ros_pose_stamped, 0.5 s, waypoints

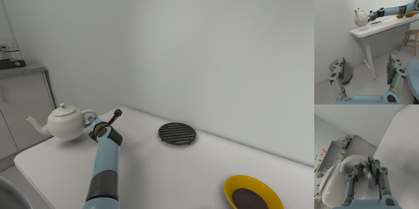R 692 -189 84, 90 41 -14, 13 -57 -81, 10. L 454 354 -18, 38 -92 -10, -91 -34 -25, 104. Camera 19 -361 441, 90 -17 -40, -18 -98 0
right_pose: {position: {x: 0.6919, y: -0.1886, z: 0.0837}, orientation: {x: -0.729, y: 0.199, z: -0.502, w: 0.421}}
right_gripper: {position: 0.0101}
left_pose: {position: {x: 0.4544, y: 0.3544, z: -0.0177}, orientation: {x: 0.558, y: -0.487, z: 0.600, w: 0.302}}
left_gripper: {position: 0.1040}

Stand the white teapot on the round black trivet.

right_pose: {position: {x: 0.6531, y: -0.3802, z: 0.0916}, orientation: {x: -0.702, y: 0.301, z: -0.530, w: 0.369}}
right_gripper: {position: 0.0000}
left_pose: {position: {x: 0.4540, y: 0.3542, z: -0.0174}, orientation: {x: 0.557, y: -0.487, z: 0.601, w: 0.302}}
